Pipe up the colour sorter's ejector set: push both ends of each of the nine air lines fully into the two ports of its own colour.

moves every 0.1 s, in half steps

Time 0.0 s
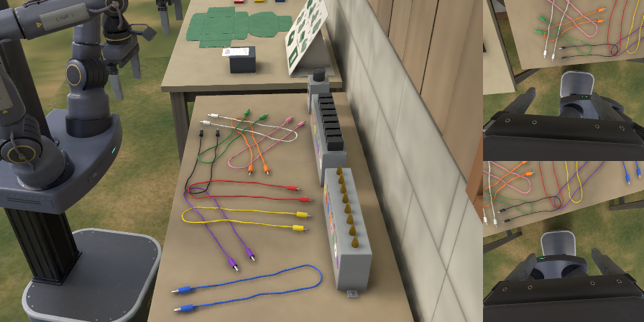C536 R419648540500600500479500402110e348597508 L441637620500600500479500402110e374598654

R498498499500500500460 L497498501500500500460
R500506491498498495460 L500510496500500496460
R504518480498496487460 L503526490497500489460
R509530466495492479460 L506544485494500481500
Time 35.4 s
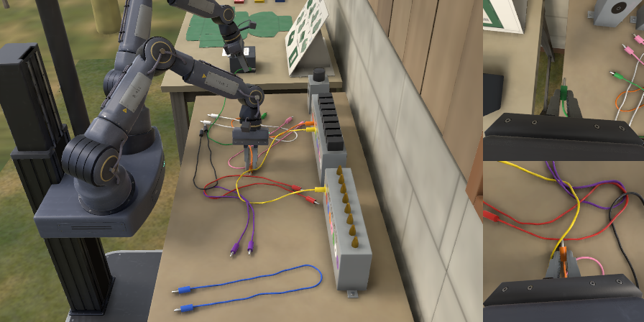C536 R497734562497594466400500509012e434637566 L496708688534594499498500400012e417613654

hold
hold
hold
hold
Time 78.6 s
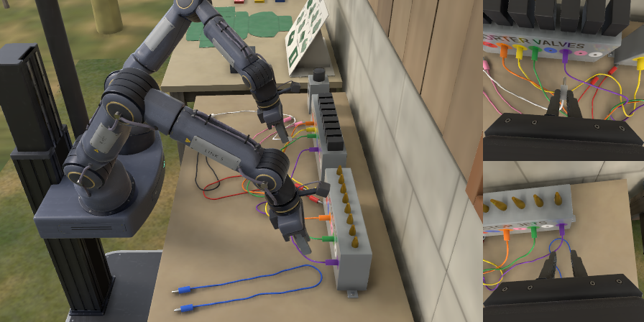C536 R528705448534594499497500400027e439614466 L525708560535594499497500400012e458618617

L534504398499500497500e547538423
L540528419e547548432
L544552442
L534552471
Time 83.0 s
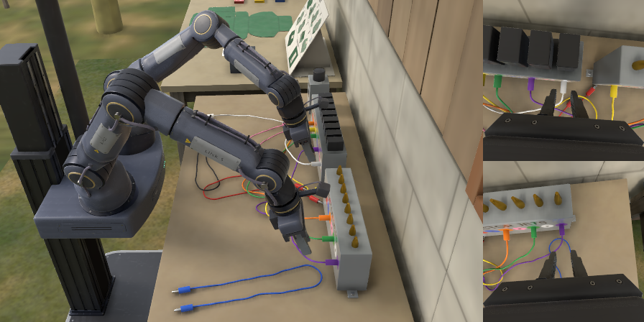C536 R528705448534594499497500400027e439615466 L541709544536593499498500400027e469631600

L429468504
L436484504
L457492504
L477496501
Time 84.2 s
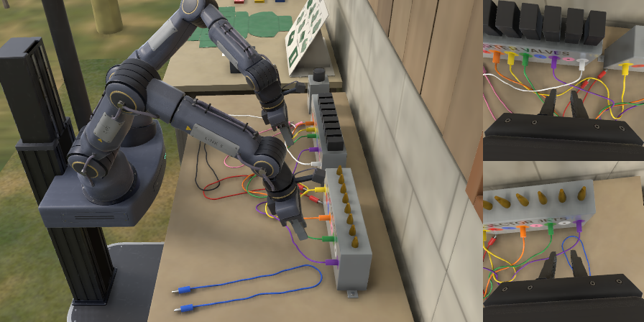C536 R527705462534594499497500400027e439614478 L527705559536593499498500400027e462622615

B498527500
hold
hold
hold
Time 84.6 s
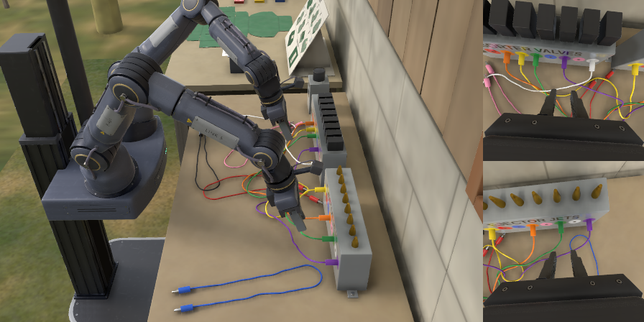C536 R527705466534594499497500400027e439615485 L527705563535594500498500400027e462622622

hold
hold
hold
hold
hold
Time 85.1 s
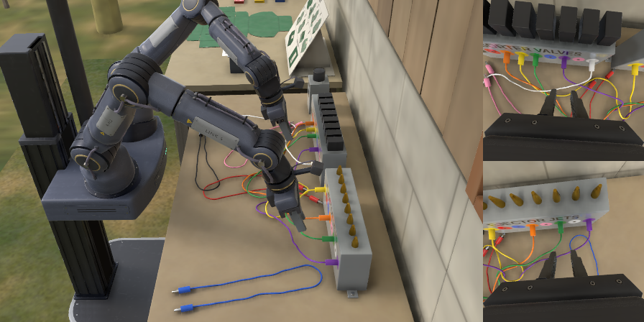C536 R527705466534594499497500400027e439615485 L527705563535594500498500400027e462622622

R489498524 L495494525
R481500551500498500500 L494490552
R471500582500482500500 L492482585500498500500
R463502601500464500500 L491480603500496500500
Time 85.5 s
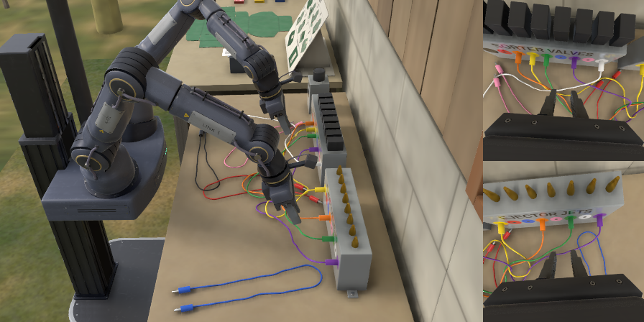C536 R524705476534594501502500400027e436612487 L527703573536593500498501400027e459619629

R458504609500452500500 L491478612500496500500
R458504614500446500500 L491478612500496500500
R458504614500440500500 L491478612499496502500e456484567
R458504614500436500500 L490478613499494502500e456486563
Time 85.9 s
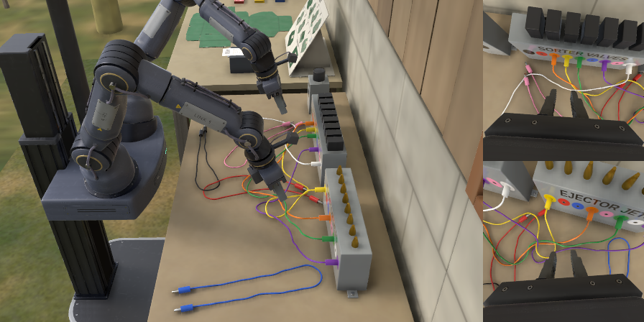C536 R515706499532594513539500408027e431608488 L525699596535594500501500400027e449614643

R460504610500436500500 L490478613500494500500e453486556
R462504607500436500500 L491478612500494500500
R461504604502434501500 L490478613502494501500
R461504600502436501500 L491478612502494501500
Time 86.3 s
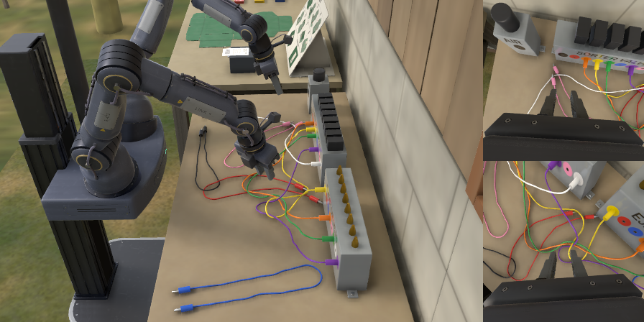C536 R508708519524594525573499432027e432608488 L523695617535594502505500400027e438611654

R463504596500438500500 L492478610500494500500
R462504598500436500500 L490478613500494500500
R463504596502434501500 L490478613500494500500
R464502594502436501500 L491478612500494500500
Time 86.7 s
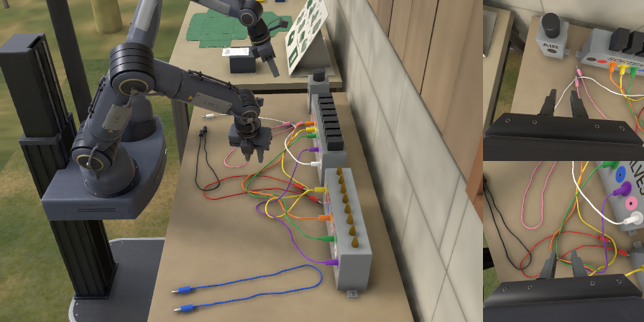C536 R499709542507594533598500479027e438611490 L521690644535594503509500400027e429609659

R465502593500436500500 L491478612502494501500
R464504594501436498500 L491478612e479508525
R466504591501438498500 L490478609500496500500
R464504594500436500500 L490478613500494500500
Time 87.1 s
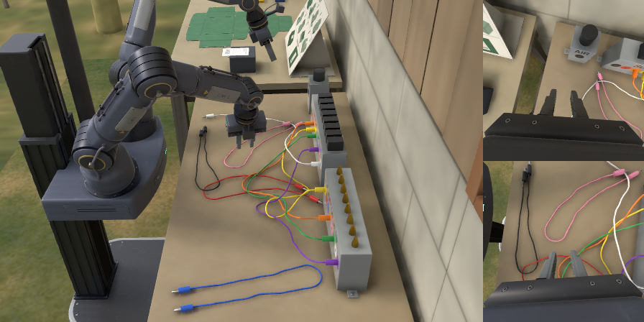C536 R492710562492594533597500525027e447616495 L520686667534594505513500401027e424610664

R463502596500434500500 L490476613
R463504596500434500500 L491478607
R462504593500438500500 L492482580500498500500
R461504595502438501500 L494488552
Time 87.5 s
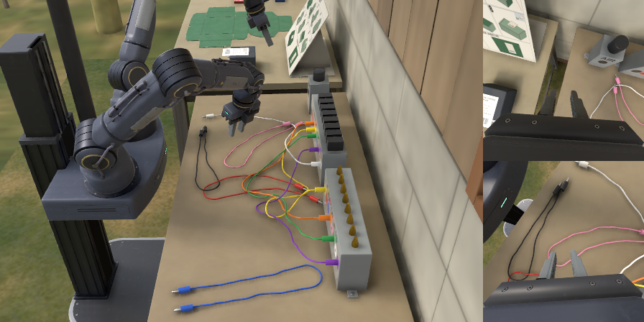C536 R485711583477594525574500567027e458623508 L518681689534594505515500401027e423612668

R462504598502436501500 L495494525
R461504600500436500500 L498496508
R459504603501436498500
R460504601501440498500
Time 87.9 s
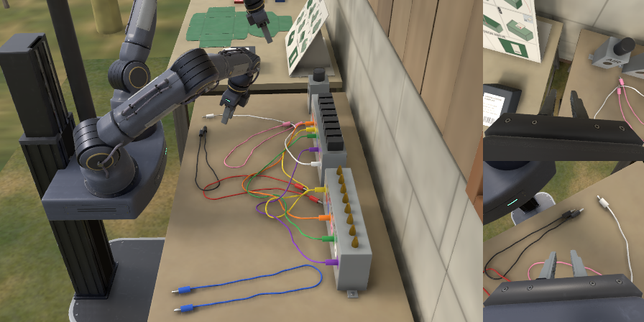C536 R478712601469594514541500591027e466632529 L518681692534594505515500401027e423613669

R461504600500444500500
R462504602500446500495
R462504602500448500500
R461508600503454499500
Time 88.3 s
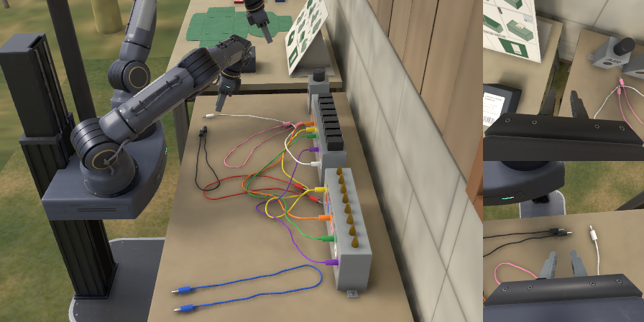C536 R469713626466594498496501600025e464642554 L518681692534594505515500401027e423613669

R460528597503468499500
R466544586501486498500
R476546564
R484534541
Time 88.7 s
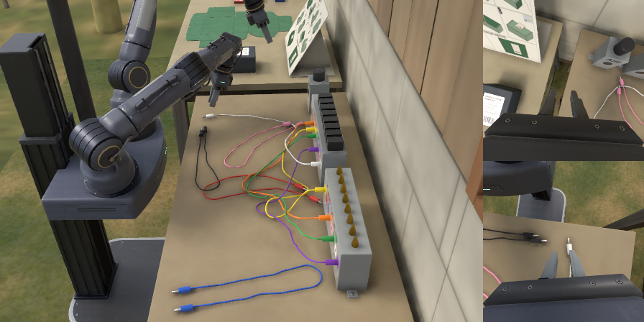C536 R462721644466594493481501598022e455654575 L518681692534594505515500401027e423613669

R493518517
hold
hold
hold
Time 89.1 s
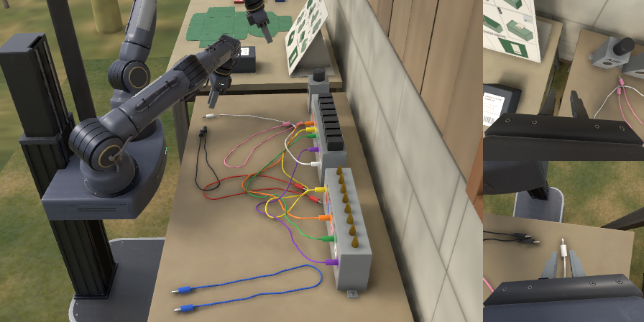C536 R461723646467594494481500598022e454657577 L518681692534594505515500401027e423613669

R498498499
R498498499500498500500
L497498496
hold
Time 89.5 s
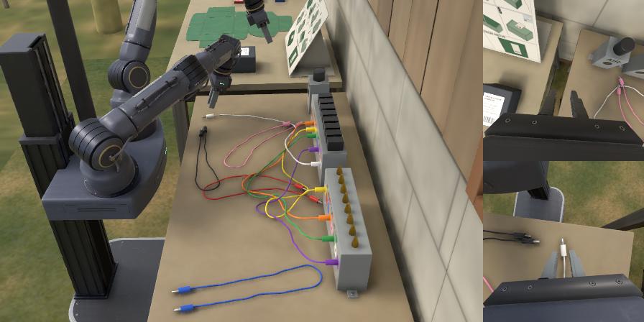C536 R461723647467594493480500598022e454657577 L518681692534594505515500401027e423613669

L498498495
hold
hold
L496496498
R496508498
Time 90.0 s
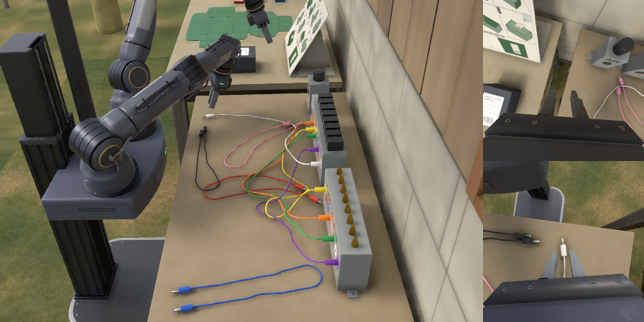C536 R461723646467594493480500598022e454657577 L518681692534594505515500401027e423613669

R493528496500498500500
R494542494
R496542495
R497536496
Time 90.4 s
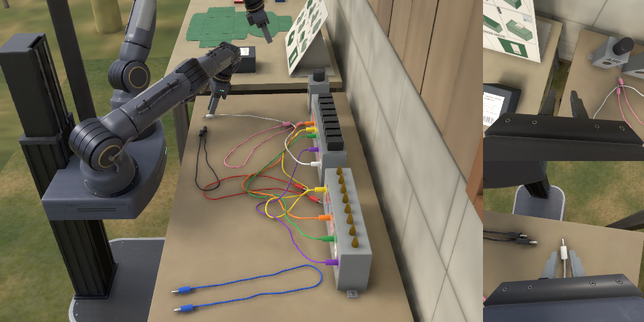C536 R461729646466594493480500598022e455660577 L518681692534594505515500401027e423613669

R496526498
R498514499
R498504499
hold
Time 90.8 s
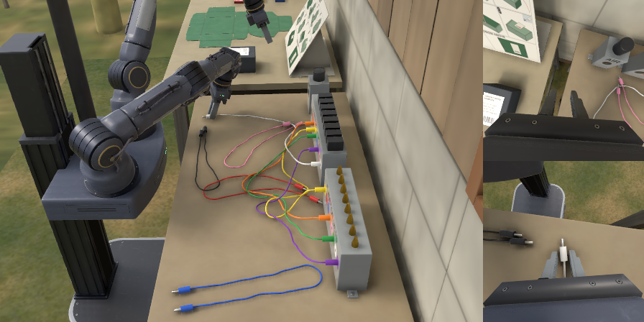C536 R461734646466594493480500598022e455662578 L518681692534594505515500401027e423613669

R498498499500498500478
hold
L498498499
hold
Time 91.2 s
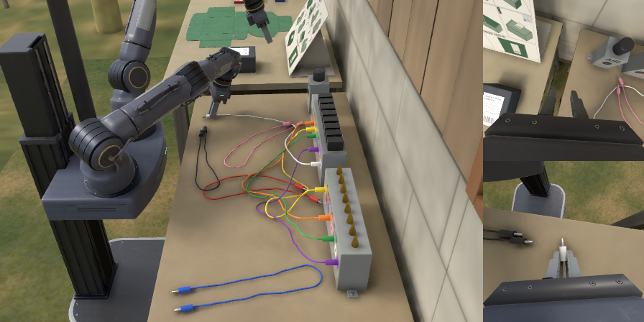C536 R461734646466594492479500598013e455663578 L518681692534594505515500401027e423613669

hold
R497498496
hold
hold
hold
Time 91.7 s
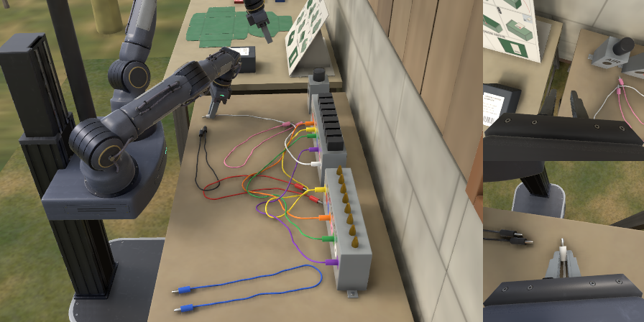C536 R461734646466594492479500598012e455662578 L518681692534594505515500401027e423613669

hold
hold
R497498496
hold
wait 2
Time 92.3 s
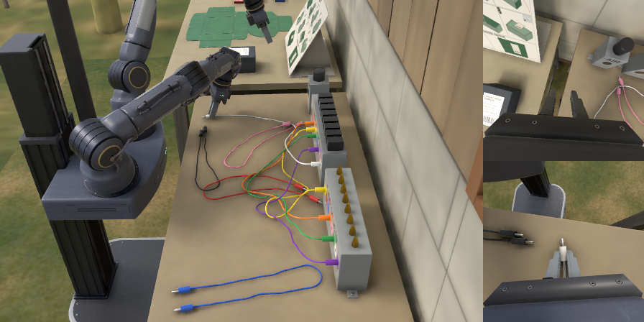C536 R461734646466594492479500598012e455662578 L518681692534594505515500401027e423613669

R499478497
R499454493503504499500
R506430473503518499500
R514420450500534500500
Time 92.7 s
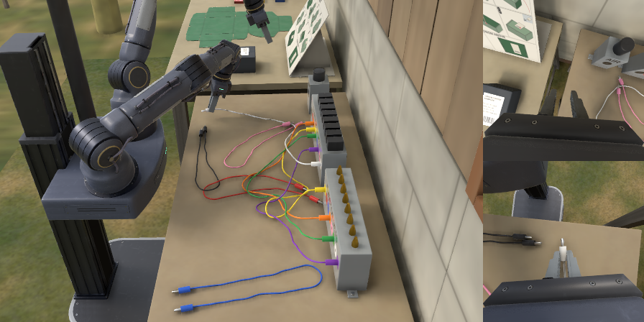C536 R462724642467594496487499599012e457655573 L518681692534594505515500401027e423613669

R522418430499544502500
R527432419499546502500
R528444412499546502500
R529454406499548502500e516442388
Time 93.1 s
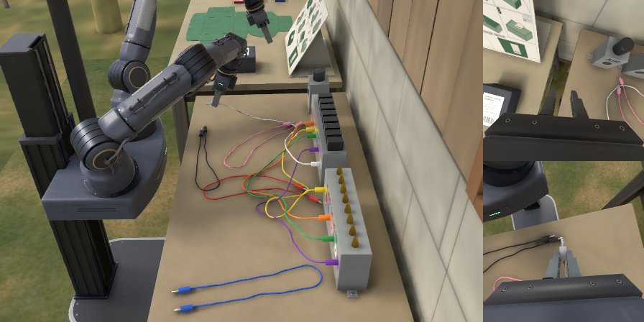C536 R467712628466594506517500599012e463639552 L518681692534594505515500401027e423613669

R533470399500552500500e510448382
R534488398500554500500
R534498398499554502500
R534500398499554502500
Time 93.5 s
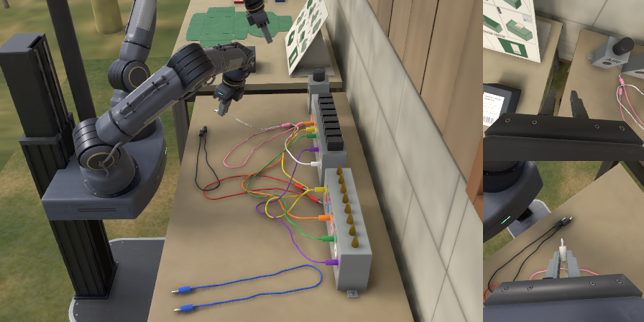C536 R475708604471594520558500582012e463628527 L518681692534594505515500401027e423613669

R534498398500556500500
R534498393500558500500
R533498395500558500500
R536500394500560500500
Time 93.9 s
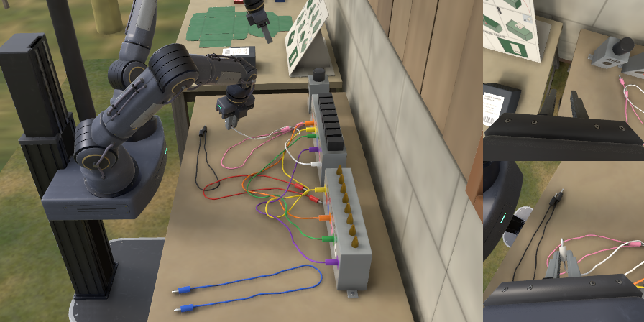C536 R482708585481594529584500555012e455620507 L518681692534594505515500401027e423613669

R536498394500562500500
R536498390500564500500
R536498394500562500500
R536500394500562500500
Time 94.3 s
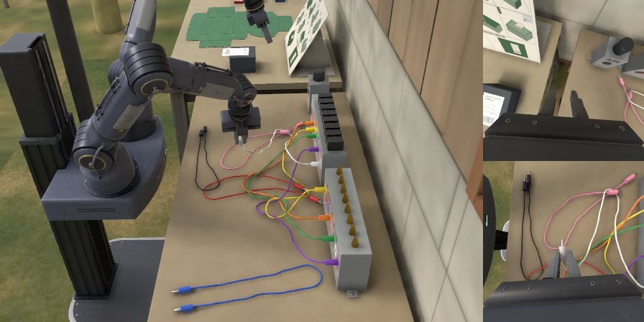C536 R490708563496593535599500512012e444613495 L518681692534594505515500401027e423613669

R537500392497562501500
R536500390497564501500
R537498392500564500500
R535498391501562498500
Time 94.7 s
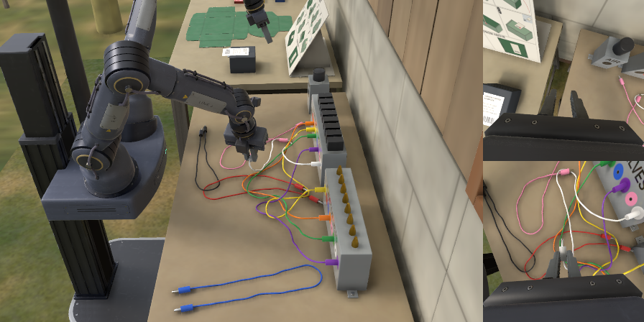C536 R499708538513594533592501461012e434610489 L518681692534594505515500401027e423613669

R537498388500562500500
R537500388500562500500
R538500389498560499500
R536498390498558499500
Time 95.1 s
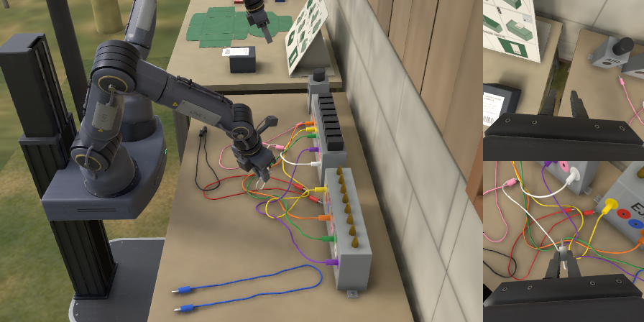C536 R507708514526594523566500425012e429608487 L518681692534594505515500401027e423613669

R538498386498560499500
R536500390500556500500
R537500388500554500500
R538498386498552499500
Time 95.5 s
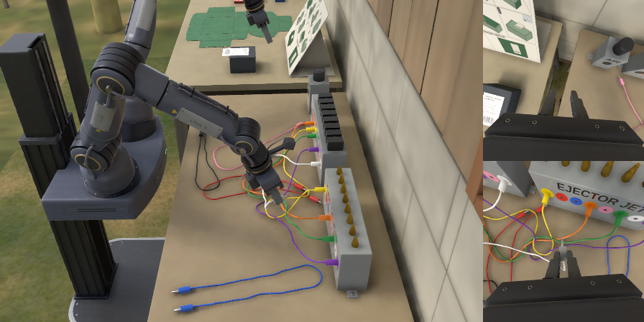C536 R515708491533594511531501405012e430609485 L518681692534594505515500401027e423613669

R537498390498550499500
R536500390498546499500
R535500391500536500500
R537504392500526500500
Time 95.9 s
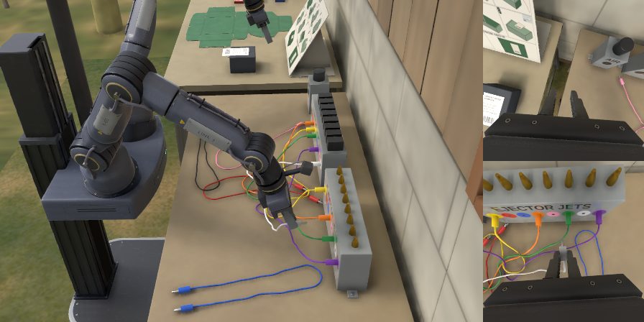C536 R523708467535594501501500400012e436613484 L518681692534594505515500401027e423613669

R543528414498514499500
R545552443
R537552470
R519534490501500498500
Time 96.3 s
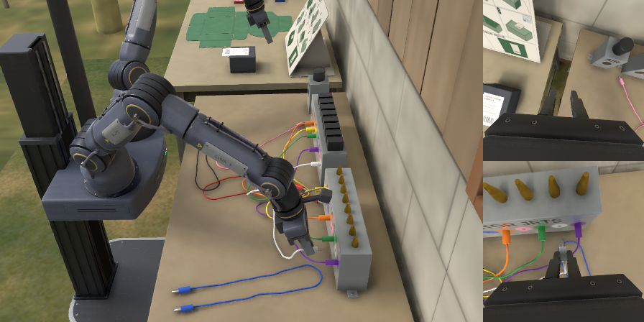C536 R532718457535594499497500400012e445624479 L518681692534594505515500401027e423613669

R507514499
hold
R499498502
hold
hold
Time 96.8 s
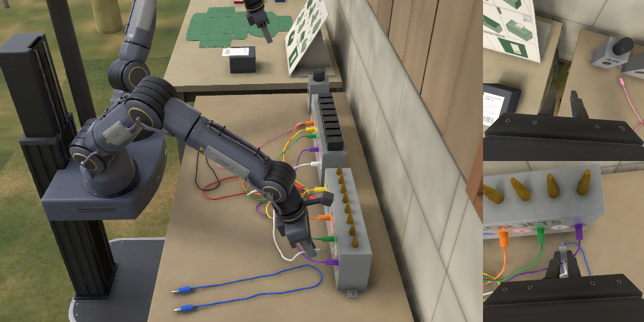C536 R533719457535594499497500400012e447625478 L518681692534594505515500401027e423613669

hold
hold
R498500504
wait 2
R498498499
hold
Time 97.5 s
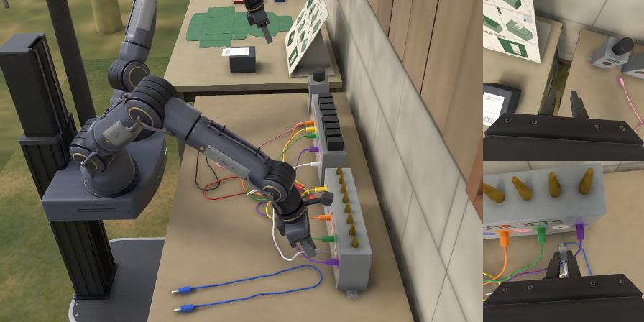C536 R533719457535594499497500400012e447625479 L518681692534594505515500401027e423613669

R507496499
R522496501
R529496502
R524498502
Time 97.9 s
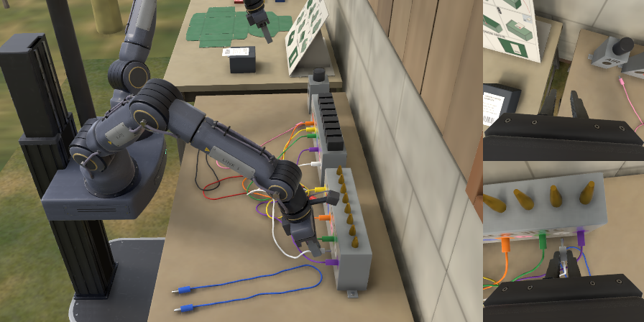C536 R536719457535594499497500400012e449627479 L518681692534594505515500401027e423613669

R518498501
R519498499
R522496498
R526496498500500496500
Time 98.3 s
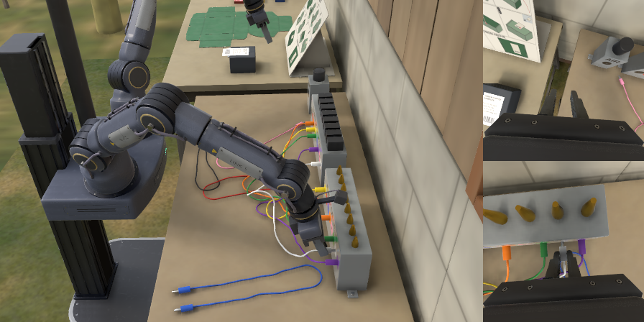C536 R540719457534594499497500400012e452630479 L518681692534594505515500401027e423613669

R535494499499502490500
R540492497499502486500
R543492496
R534490496499500486500
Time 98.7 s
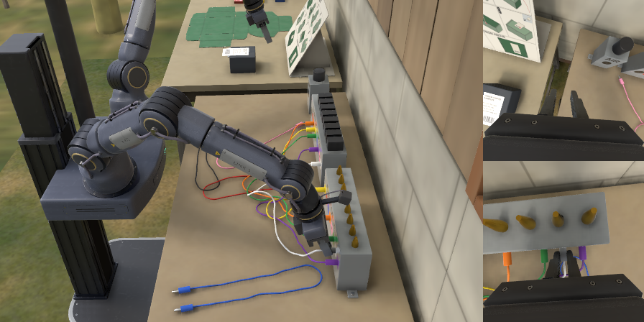C536 R542719457535594500497501400012e454633479 L517681692534594505515500401027e423613669

hold
hold
R523494496498502492500
R504496497497502496500
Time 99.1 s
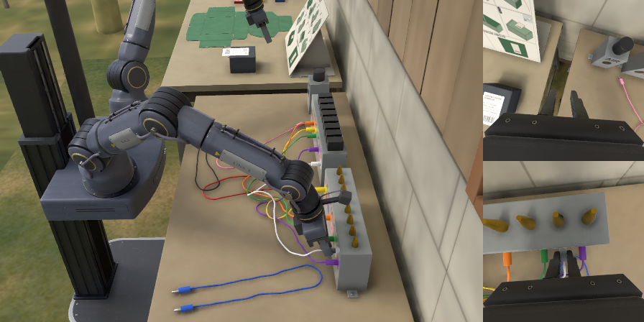C536 R542719457535594500497501400012e454633480 L517681692534594505515500401027e423613669

R494498499498500499500
hold
hold
hold
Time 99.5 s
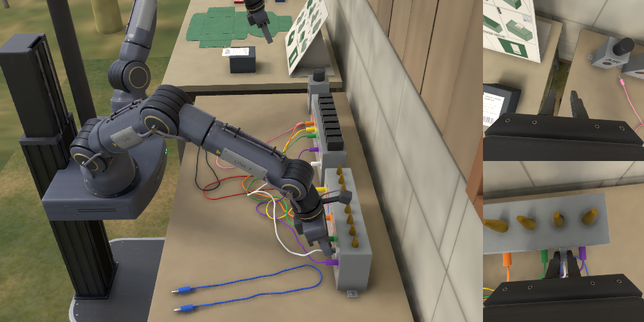C536 R542719457535594499497500400012e453631480 L518681692534594506515500401027e423613669

R500498500500500500515
R502496501
R497482501
R491462504
